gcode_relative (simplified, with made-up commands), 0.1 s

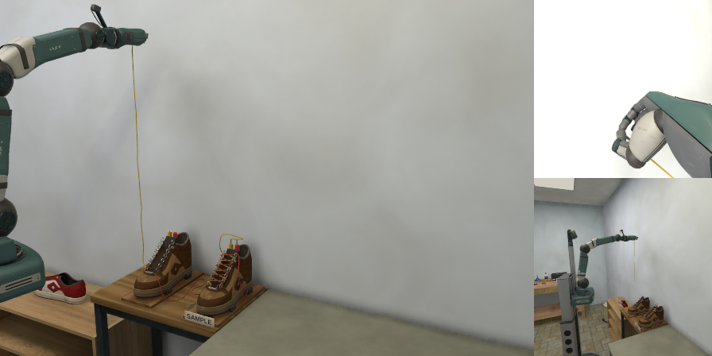R 656 175 867, 64 77 -7, 77 -64 -5, 0, tips 18 37 107, 19 51 108, 7 44 67. Camera -510 -1370 876, 74 62 -25, 64 -77 0

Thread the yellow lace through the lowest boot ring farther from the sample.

G91 G1 X4.0 Y1.2 Z-30.8 A-0.1 B0.3 C0.0 S0.0
M100 (middle) 0.0 0.1 1.0
